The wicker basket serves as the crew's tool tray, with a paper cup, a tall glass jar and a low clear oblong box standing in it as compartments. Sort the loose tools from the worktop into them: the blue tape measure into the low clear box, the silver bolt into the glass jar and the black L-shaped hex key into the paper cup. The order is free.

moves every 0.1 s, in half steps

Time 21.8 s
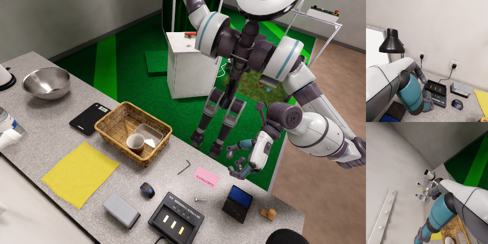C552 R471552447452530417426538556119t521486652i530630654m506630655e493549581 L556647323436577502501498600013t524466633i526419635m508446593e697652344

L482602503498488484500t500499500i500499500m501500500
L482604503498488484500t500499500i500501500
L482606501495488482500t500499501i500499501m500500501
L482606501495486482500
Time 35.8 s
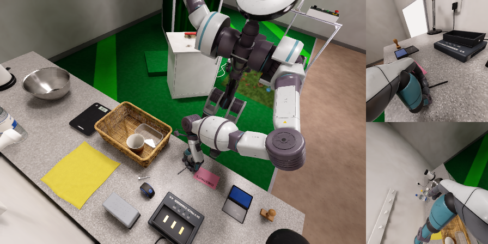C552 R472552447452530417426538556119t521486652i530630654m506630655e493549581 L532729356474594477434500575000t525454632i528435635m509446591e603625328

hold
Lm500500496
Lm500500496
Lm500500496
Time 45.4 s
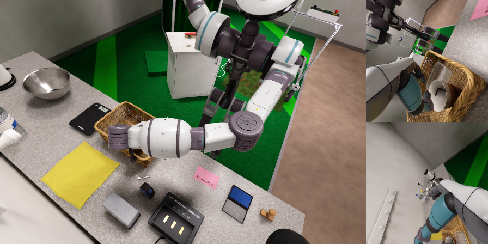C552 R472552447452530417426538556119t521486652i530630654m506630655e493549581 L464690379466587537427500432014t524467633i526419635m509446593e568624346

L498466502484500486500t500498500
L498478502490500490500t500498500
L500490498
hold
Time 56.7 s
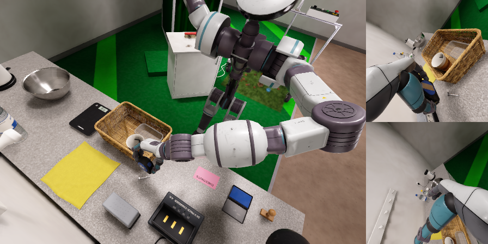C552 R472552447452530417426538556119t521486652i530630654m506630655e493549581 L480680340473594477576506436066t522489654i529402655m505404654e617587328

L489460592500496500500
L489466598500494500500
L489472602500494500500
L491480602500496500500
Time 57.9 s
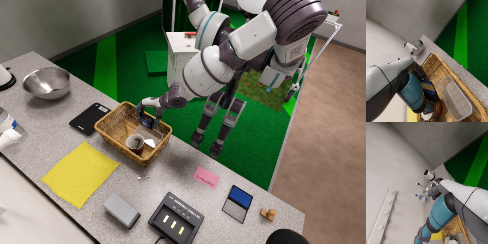C552 R472552447452530417427538556119t521486652i530630654m506630655e494548581 L475681395477594475583506445066t521489654i529402654m505404654e574540376

L498522514500498500500e480512505
L500510504e492506500
hold
hold
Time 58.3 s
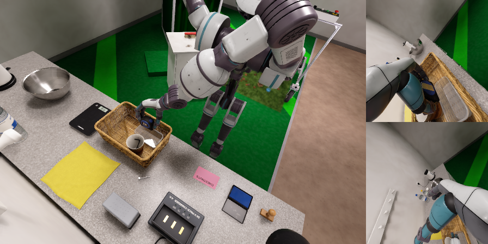C552 R471552446452530417426538556119t521486652i530630654m506630655e493549581 L475685397477594474584506446066t521489653i529402654m505404654e571542376

hold
L502510502
L502522500
L504542498e489534474
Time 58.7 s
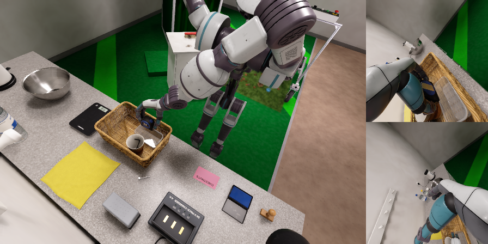C552 R472552447452530417426538556119t521486652i530630654m506630655e493549581 L475687397477594474584506446066t521489653i529402654m505404654e570543376

L506556496500500502500e491556454
L508568498e487566452
L508572498e487568454
L504566498e491570454
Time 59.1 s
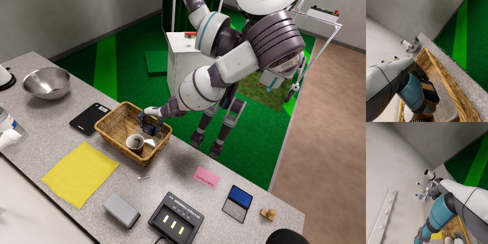C552 R472552447453530417426538556119t521486652i530630654m506630655e493549581 L476700396476594475584507446066t521489653i529402654m505404654e568556366

L502562500e495572454
L500552500e497564462
L502546502e497554472
L502538502e499546476
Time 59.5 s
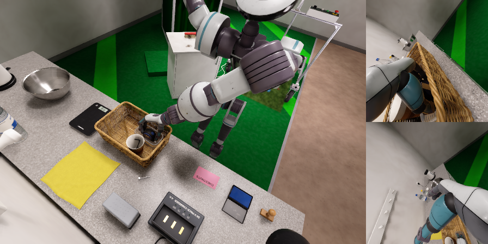C552 R472552447453530417426538556119t521486652i530630654m506630655e493549581 L477712396476594475584506445066t521489653i529402654m505404654e567570358

L500526500e501536482
L500516500e504526484
L500506500e506514490
Le504506494
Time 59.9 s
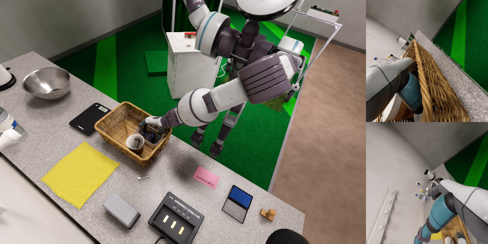C552 R472552447453530417426538556119t521486652i530630654m506630655e493549581 L476717396476594475584507445066t521489653i529402654m505404654e567576355

hold
L502500502
hold
L500500500t501479499i500512499m501507499
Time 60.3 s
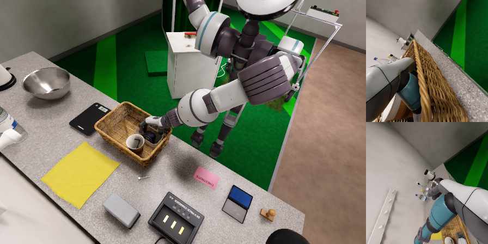C552 R472552447452530417426538556119t521486652i530630654m506630655e493549581 L476717396476594475584507445066t521489653i529402654m505404654e567576354

Lt500493500i500504500m500502500
Lt500501500i500499500m499500500
Lm500499500
Li500499500
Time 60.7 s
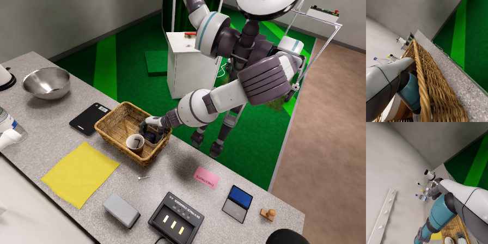C552 R472552447452530417426538556119t521486652i530630654m506630655e493549581 L476717396476594475584507445069t521492653i530401655m505403655e567576354

Lt500501500m500499500
Lt500503500i500497500m500497500
Lt500503500i500494500m500494500
Lt501502500i500495500m500493500
Lt501501500
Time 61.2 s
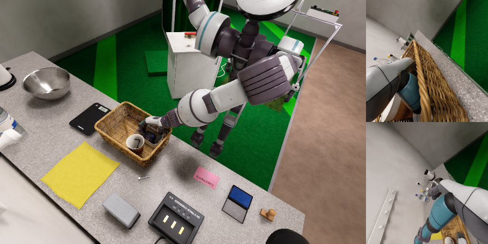C552 R472552447452530417426538556119t521486652i530630654m506630655e493549581 L476717396476594475583507445077t521493653i530395655m505397655e567576354

Lt501500500
L502496500e504500498
L500490500t501499500e508498494
L500480500e514494492
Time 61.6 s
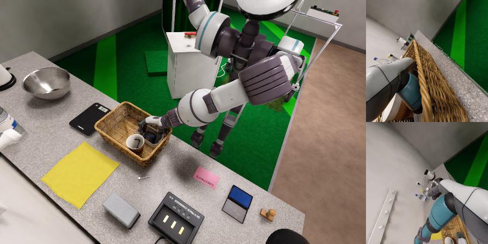C552 R472552447452530417426538556119t521486652i530630654m506630655e493549581 L476716396476594474583507445077t521493653i530395655m505395655e568576354

L500470500e520488489
L498450498t500499500e528472493
L500436500t500498500e532462495
L500420500t500497500e538448499
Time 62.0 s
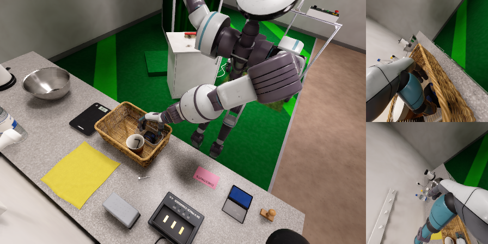C552 R472552447452530417426538556119t521486652i530630654m506630655e493549582 L476706396476594474583507445077t522492653i530395655m505395655e573571352

L502414500e534436511
L498416500e527426525
L500430500e519436529
L500452500e515454522
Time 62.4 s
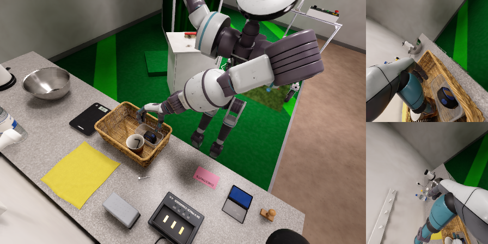C552 R472552447452530417426538556119t521486652i530630654m506630655e493549581 L477691396476594474583507445075t522490653i530395655m505395655e579557356

L498470500e508468516
L498488500e502486508
Le500496502
L500498498
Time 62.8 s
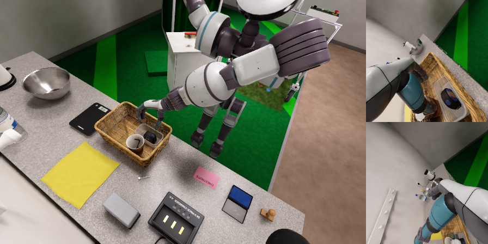C552 R472552447452530417426538556119t521486652i530630654m506630655e493549581 L476685396476594475584507445074t522490653i530395655m505395655e581553358

hold
hold
hold
Li500499500m500501499
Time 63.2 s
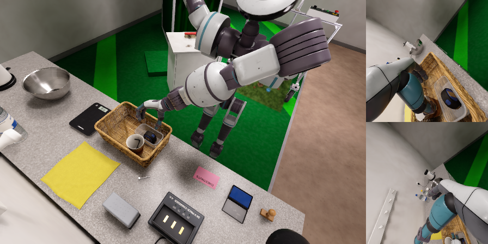C552 R472552447452530417426538556119t521486652i530630654m506630655e493549581 L477685396476594475584507445074t522490653i530395655m505395655e581553358

Lt499505501i498492501m501514495
Lt499514501i495484501m501537477
Lt500518499i493484499m502544455
Lt500517498i494486497m502532452
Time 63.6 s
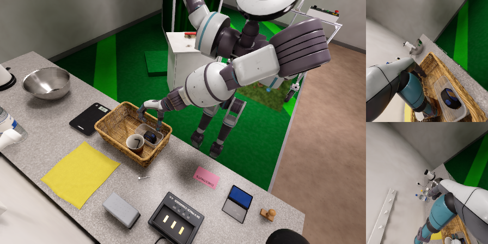C552 R472552447452530417426538556119t521486652i530630654m506630655e493549581 L477686396476594475584507445076t521503654i525379656m507433629e581553358

Lt501511498
Lm501504488
Lm501501493
Lm500500494
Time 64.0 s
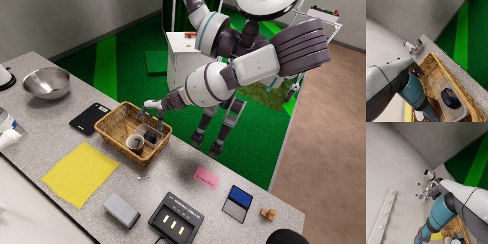C552 R472552447452530417426538556119t521486652i530630654m506630655e493549581 L477685396476594475584507445085t522513652i521371653m508446597e581553358

L498498496500500498500t500497501i500503501
L494496486502500498500t500493502i500506502
L485490470504502496500t500490501i500509501
L477488453506504494500t500489501i500510501
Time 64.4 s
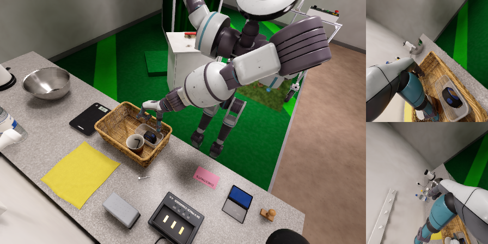C552 R472552447452530417426538556119t521486652i530630654m506630655e493549581 L476685395477594475584506445078t522509653i521375654m508446593e581552359

L470488433508504492500t499490500i500510500
L468492415512506488500t499491500i500509500
L467494403514506488500t500491500i500510500
L469498401514506488500t500491499i500510496
